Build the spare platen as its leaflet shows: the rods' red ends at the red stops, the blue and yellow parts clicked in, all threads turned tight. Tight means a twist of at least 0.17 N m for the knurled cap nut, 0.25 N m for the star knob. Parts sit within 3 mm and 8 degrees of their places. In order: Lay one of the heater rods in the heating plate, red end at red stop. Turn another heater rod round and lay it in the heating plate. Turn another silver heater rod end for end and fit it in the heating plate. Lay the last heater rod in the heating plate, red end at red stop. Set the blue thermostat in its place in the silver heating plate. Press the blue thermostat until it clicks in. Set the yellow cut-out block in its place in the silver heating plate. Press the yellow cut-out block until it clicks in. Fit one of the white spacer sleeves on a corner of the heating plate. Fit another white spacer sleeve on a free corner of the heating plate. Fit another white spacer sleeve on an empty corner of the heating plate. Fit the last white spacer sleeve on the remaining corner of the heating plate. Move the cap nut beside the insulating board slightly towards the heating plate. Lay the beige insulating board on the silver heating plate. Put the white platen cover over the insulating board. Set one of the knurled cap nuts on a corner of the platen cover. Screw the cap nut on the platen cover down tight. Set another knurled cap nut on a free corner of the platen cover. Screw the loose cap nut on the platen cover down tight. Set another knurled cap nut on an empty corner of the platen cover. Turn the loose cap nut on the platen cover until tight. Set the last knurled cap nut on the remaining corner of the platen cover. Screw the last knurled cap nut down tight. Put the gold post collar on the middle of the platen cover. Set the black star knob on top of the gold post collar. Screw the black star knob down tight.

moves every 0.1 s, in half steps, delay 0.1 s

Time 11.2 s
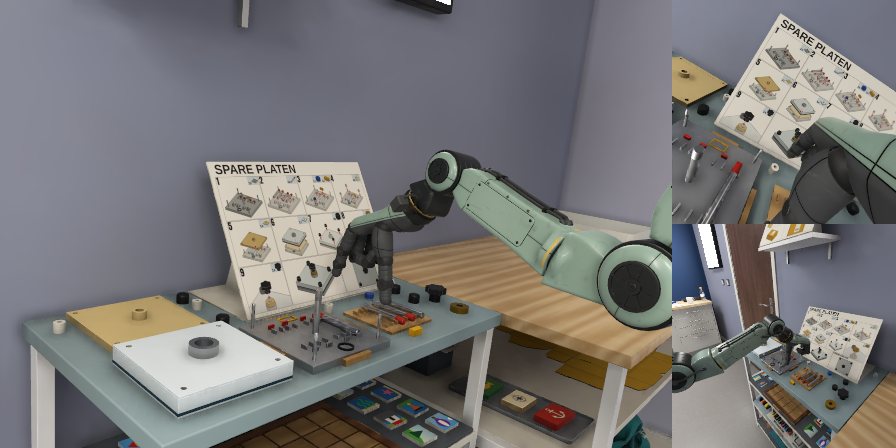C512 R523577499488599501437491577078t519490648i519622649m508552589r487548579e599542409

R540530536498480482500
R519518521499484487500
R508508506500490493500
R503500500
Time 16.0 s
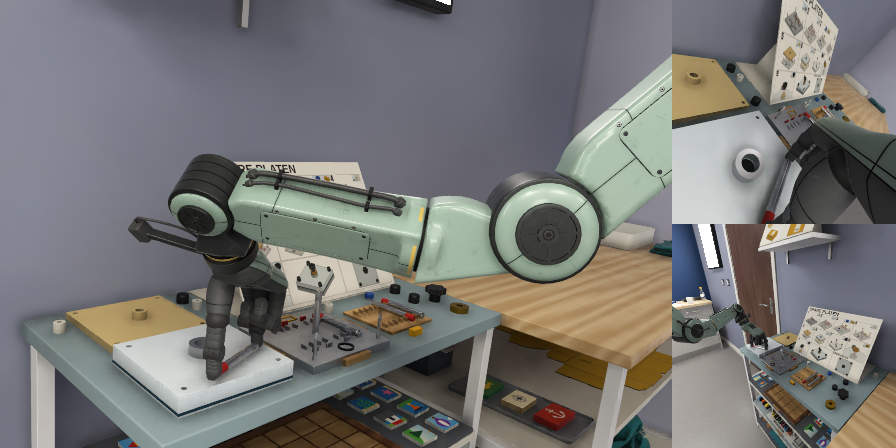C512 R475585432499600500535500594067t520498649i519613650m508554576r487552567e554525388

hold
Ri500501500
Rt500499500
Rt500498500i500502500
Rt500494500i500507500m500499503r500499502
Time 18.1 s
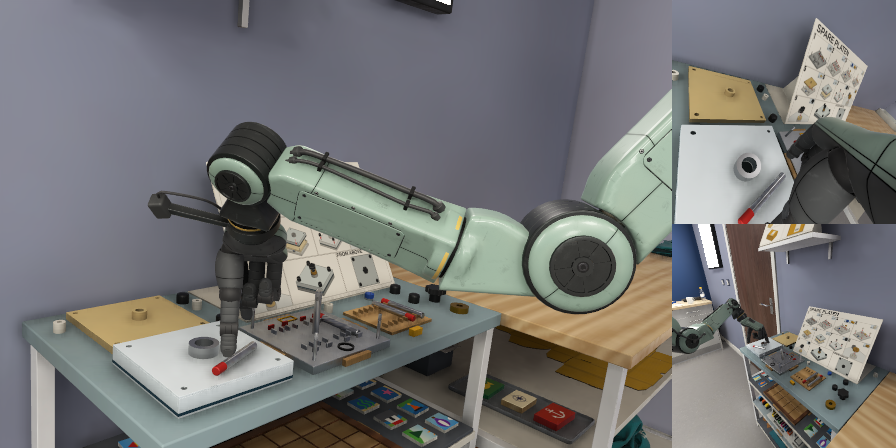C512 R475575432500600500480500598076t520491648i519620650m508553590r487548580e568535388

R500498500500424500500
R500498500499428502500
R500500500499432502500
R500500500499434502500
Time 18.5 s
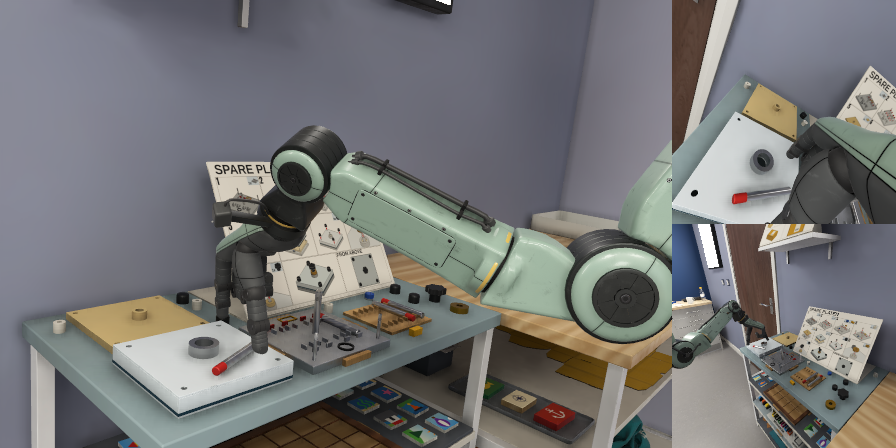C512 R475575432501600500431501572076t520491648i519620650m508553590r487548580e579539390

R500498500499436502500
R500498500499436502500
R500500500499436502500
R499498502499434502500
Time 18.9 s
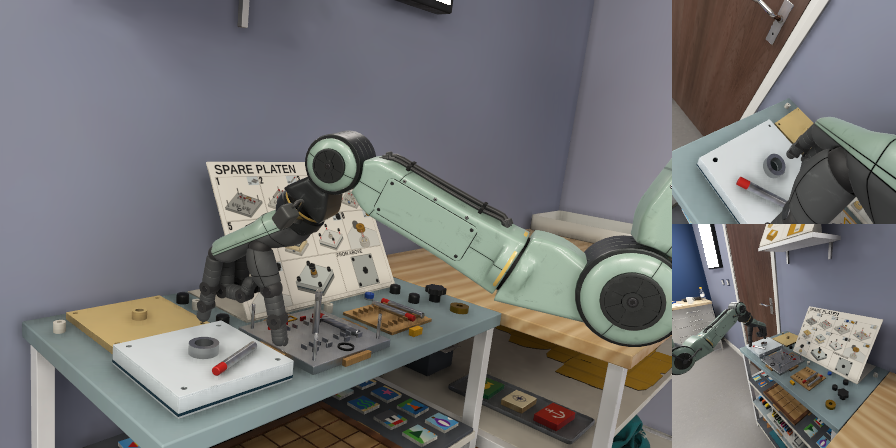C512 R475574432501600500407500536076t520491648i519620650m508553590r487548580e581540394

R499498502497434500500
R499498502497432500500
R500498500498430499500
R500498500498430499500
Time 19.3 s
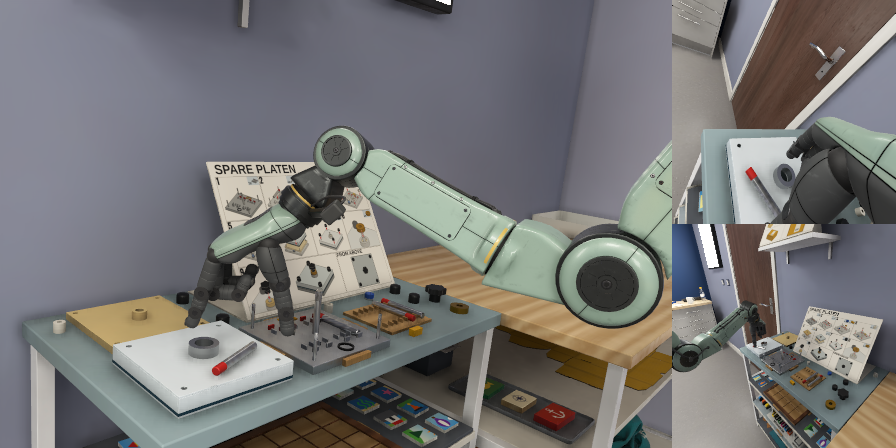C512 R475574432500600500401500485076t520491648i519620650m508553590r487548580e576536402

R500498500498426499500
R500498500498424499500
R500498500498424499500
R500500500498424499500
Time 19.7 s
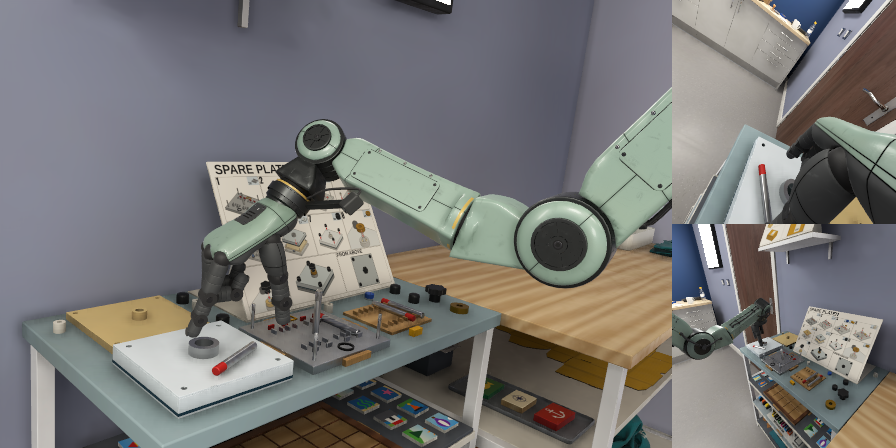C512 R475574432500600501424500435076t520491648i519620650m508553590r487548580e565527412

R500506500498430499500
R500512500498444499500
R500520500500468500500
R500522500500488500500
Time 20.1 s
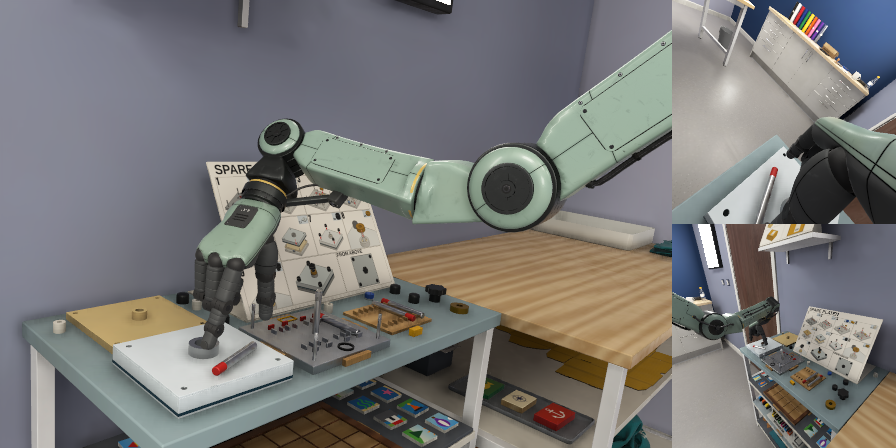C512 R475576432500600500463500407076t520491648i519620650m508553590r487548580e555516417

hold
hold
hold
hold
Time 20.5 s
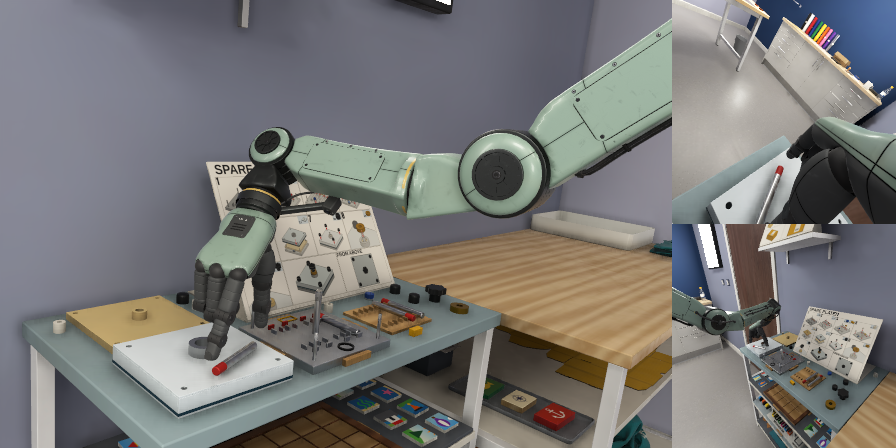C512 R475578432500600500465500406076t520491648i519620650m508553590r487548580e554515418

R499516502500502500500
R496530502500504500500t500503500i501500500
R497532500t500506500i500497500
R500526500t500506500i500497500
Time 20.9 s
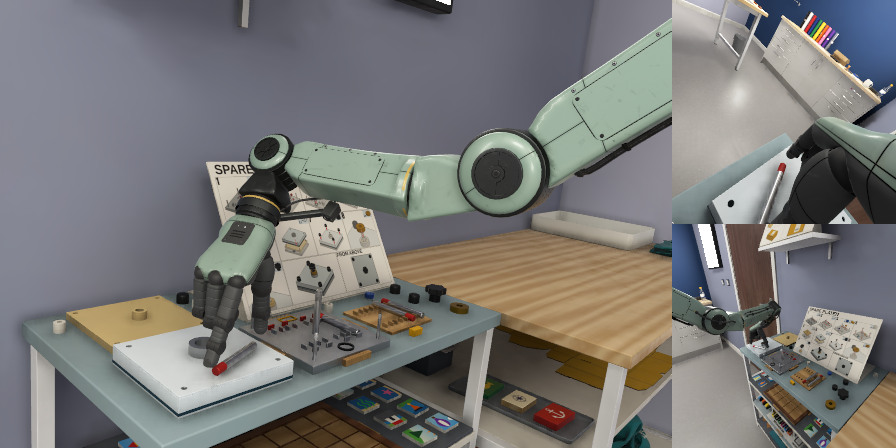C512 R475582432500600500463500407074t520493649i520619650m508553590r487548580e553514418

R500516500t500505500
Rt500501500i500507498
Rt500509501i500499500m500500499r500500499
Rt500517502i500491502m500500496r500500496
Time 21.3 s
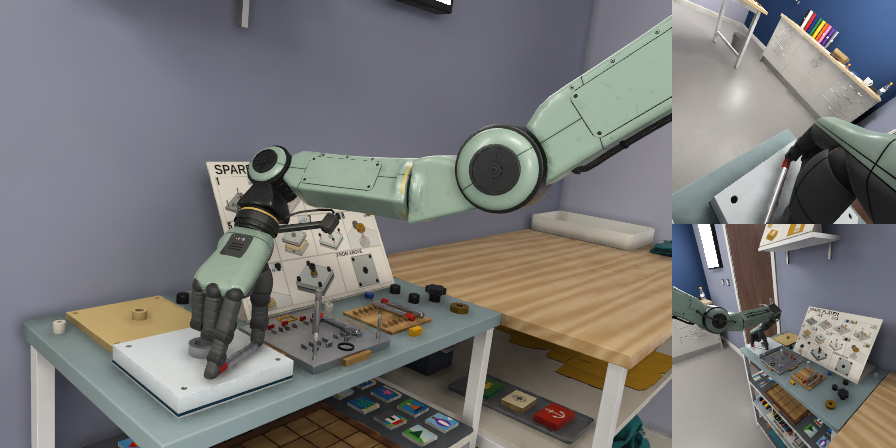C512 R475585432500600500463500407068t520496648i520615651m508553590r487548580e553514418

Rt500521502i500484503
Rm500500496r500500496
Ri501484502m500500496r500500497
Rt501519501m500500496r500500497
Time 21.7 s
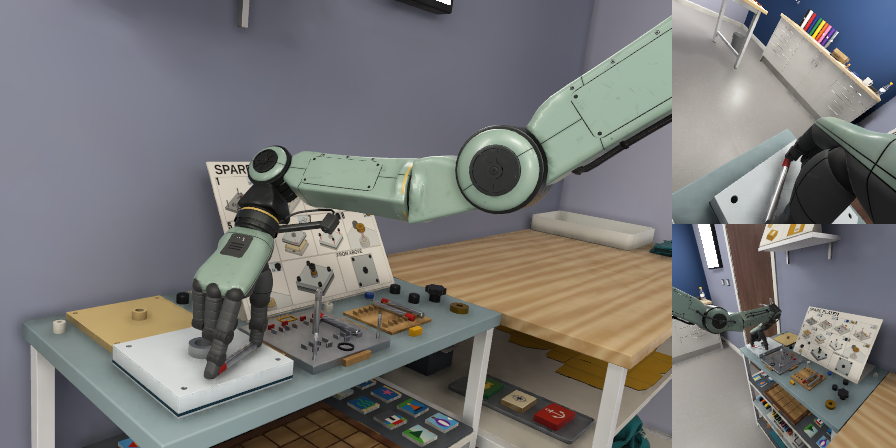C512 R475585432500600500463500407065t519499649i519614652m508553585r487548575e553514418

R502500501t501520501m500500496r500500497
R502486501i500486502m500500496r500501497
R500468503501502498500
R503454507503514500500m500500497r500501497
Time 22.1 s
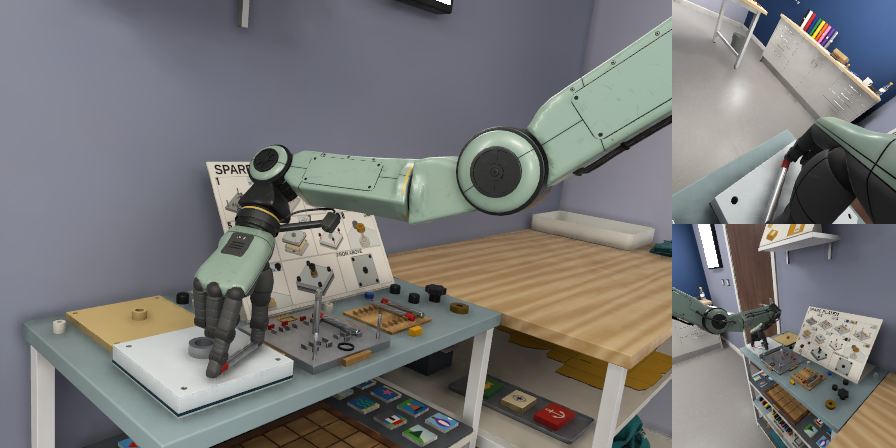C512 R475583432500600500463500407065t519498649i520612652m508553580r487549571e554515418

R508452516504528498500m500501497r500501497
R516470526502546497500
R519488536504562498500
R522498538507570497500m500501499r500502499
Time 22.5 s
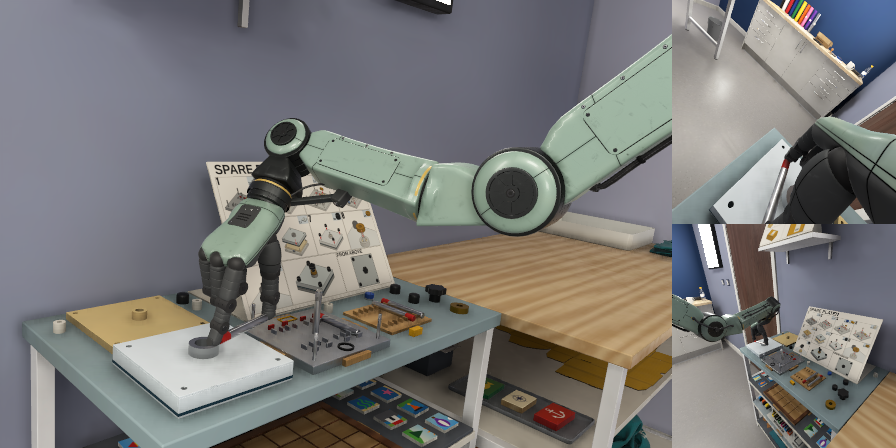C512 R478575438502600502434503425066t519498649i520612652m508554576r487550568e563524415

R522498541507572497500
R521498540507574500500
R521498540510574500500
R522498541510574500500
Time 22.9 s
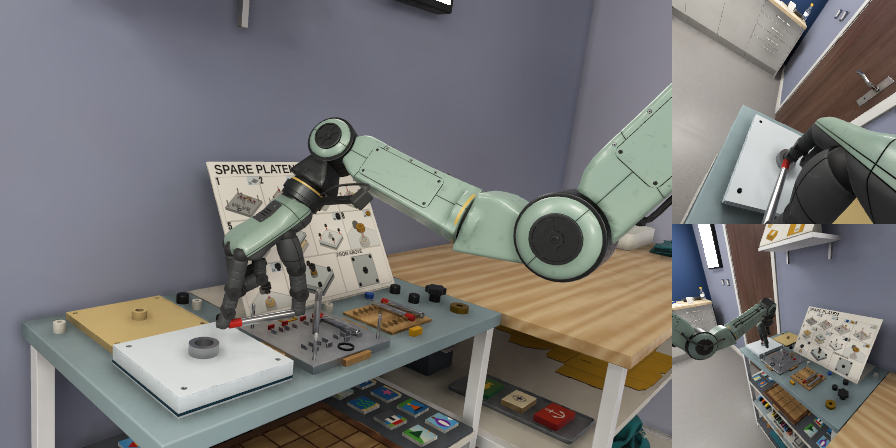C512 R482574446505600505406507465066t519498649i520612652m508555576r487552567e575534409

R522498541510574500500
R521498540512572501500
R520500541513572502500
R521504540513572502500
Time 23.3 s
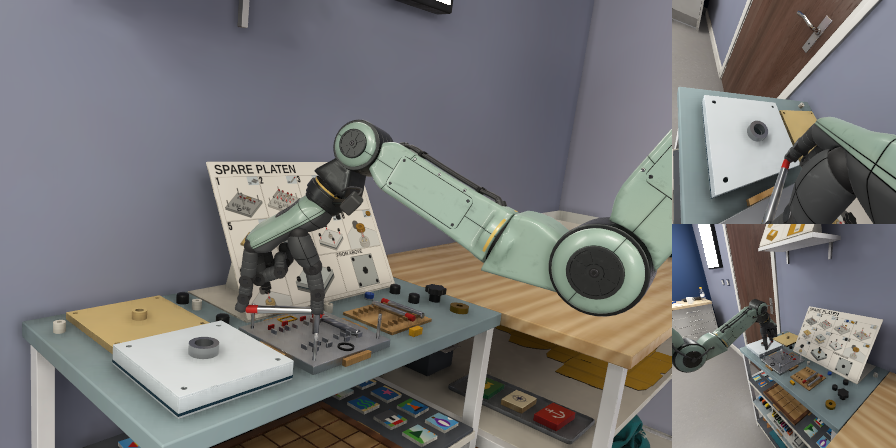C512 R487574455509599508403507521066t519498649i520612652m508555576r487552567e582538402

R519510538513570502500
R515530531513556502500
R511550523509540501500
R506550512506522499500
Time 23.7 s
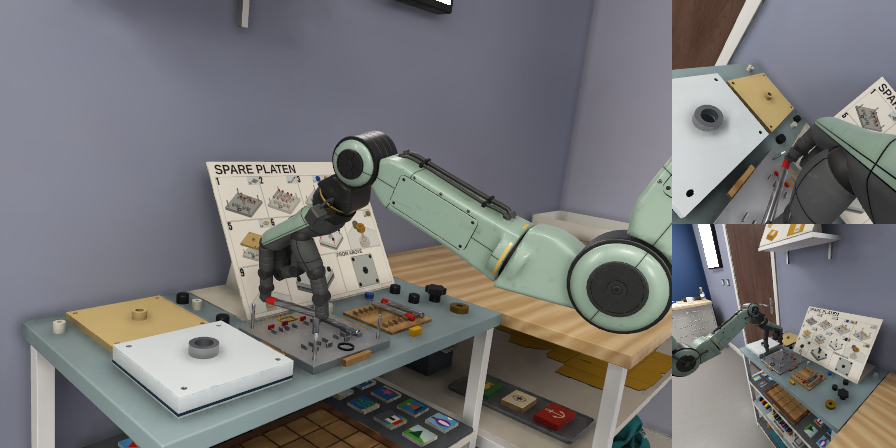C512 R491578463511599511423501564066t519498649i520612652m508555576r487552567e584540398

R502536504503508500500
R500518500
hold
hold
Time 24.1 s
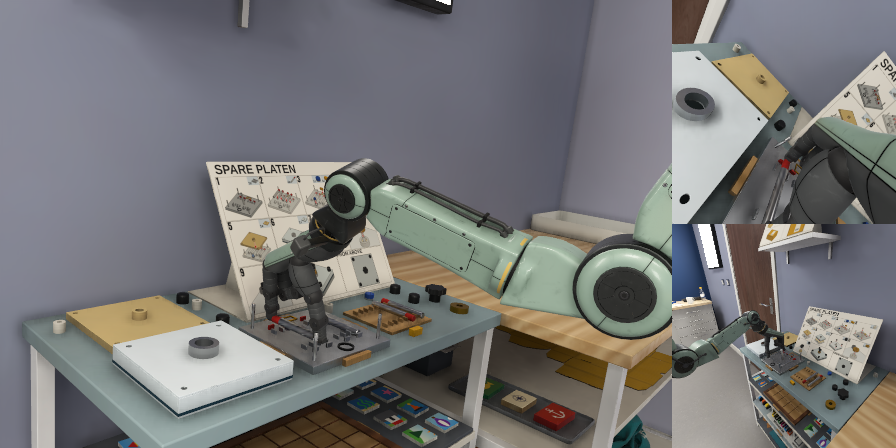C512 R492585464512599512428500569066t519498649i520612652m508555576r487552567e584540398

R500504500503500500500
R497510500503502500500
R497512500
R500510500t501516501i500491501
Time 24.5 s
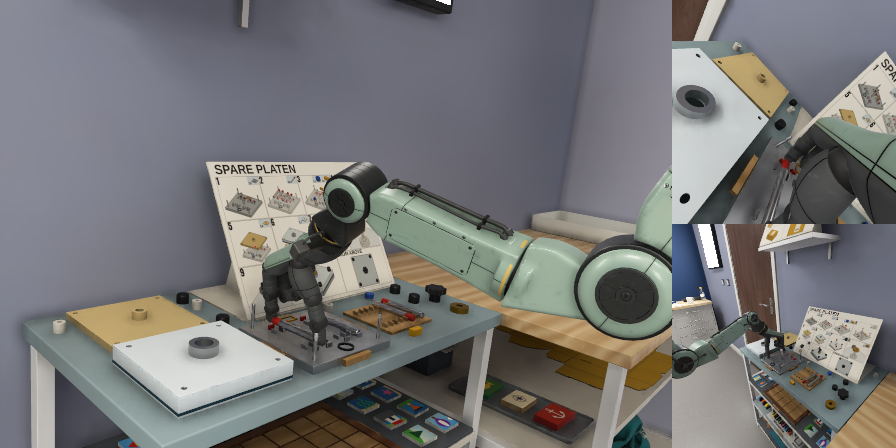C512 R491586464512598513428500570066t519498649i520612652m508555576r487552567e584540397

Rt500505501i500497501
R500502500t500499500i500501500
hold
Ri500501500
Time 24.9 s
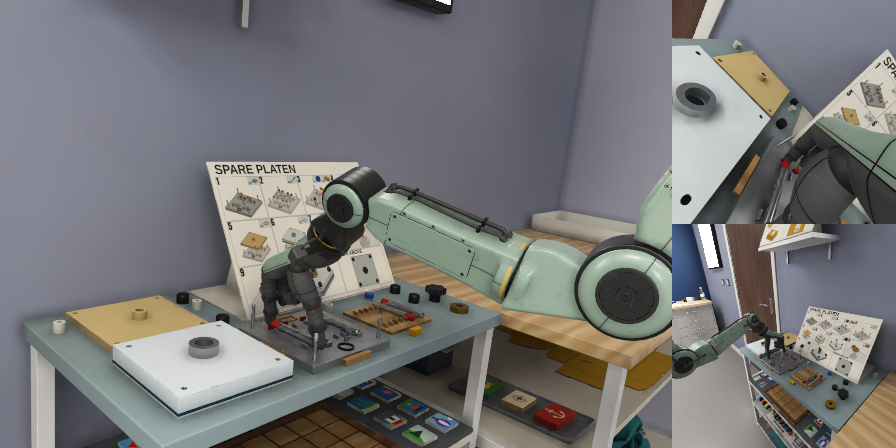C512 R491587464512598513428499570069t519496649i519613652m508555576r487552567e584540397

Rt500500501i500501500
Rt500498500i500502499
Ri500502499
Ri500502500
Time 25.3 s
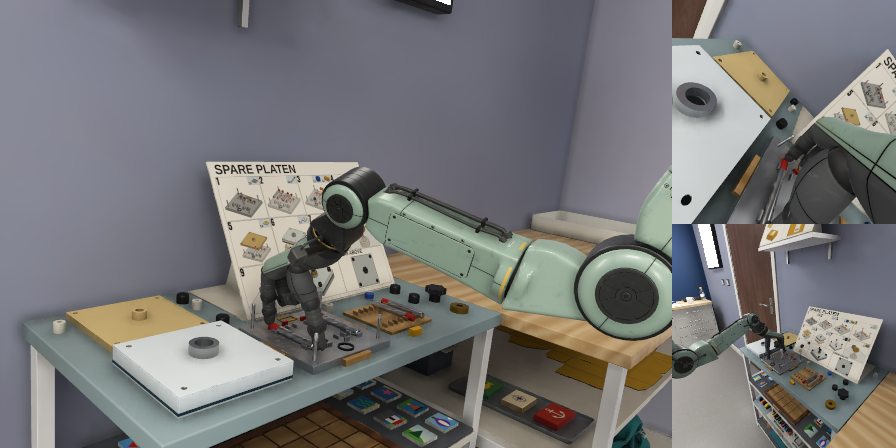C512 R491587464512598513428499570071t519495649i519614651m508555576r487552567e584540397

hold
Rt500499500i500501500m500499502r500499502
Rt500496500i500503499m500499506r500498506
Ri500505499m500500507
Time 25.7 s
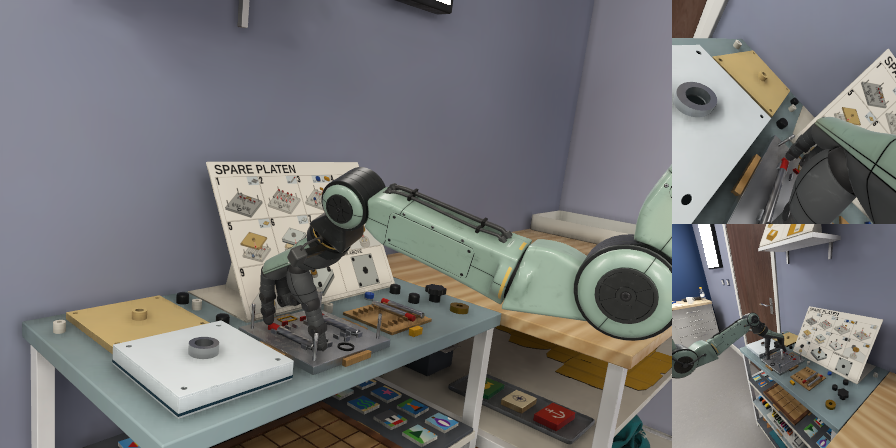C512 R491587464512598513428500570074t519492649i519617651m508554578r487551569e584540397

R500498500m500500507r500499506
R500490500m500500507r500499506
R500482500m500499506r500499506
R500478500r500499504
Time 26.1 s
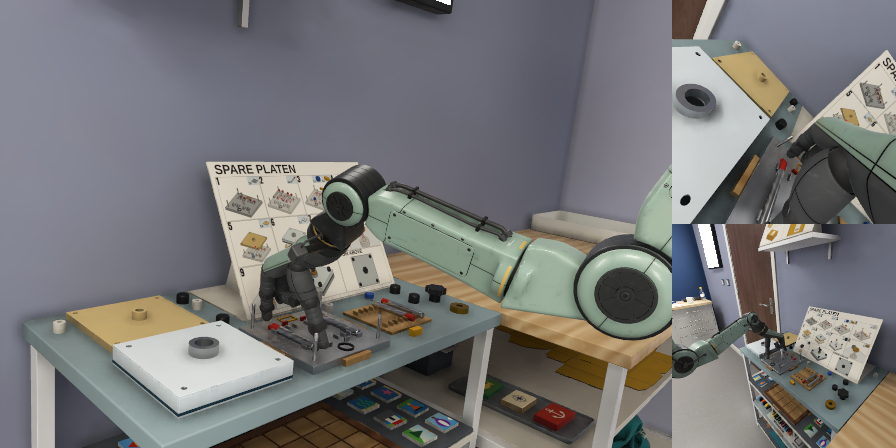C512 R491585464512598513428499570078t519490648i519621650m508553588r487549578e584540397

R500478500i500501500m500499502
R500486500
Rm500500501
hold
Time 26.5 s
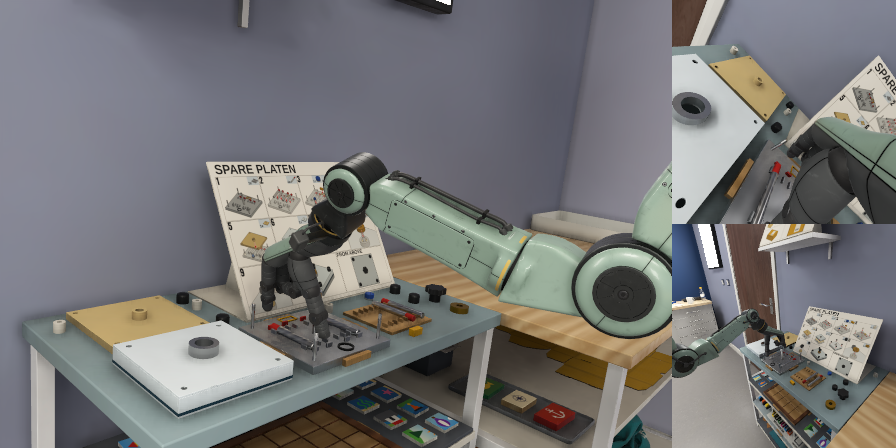C512 R491582464512598513428499570077t519490648i519621650m508552589r487549579e584540398

hold
R503484502i500501500
R507466507
R521462522499500502500
R538468540496500502500
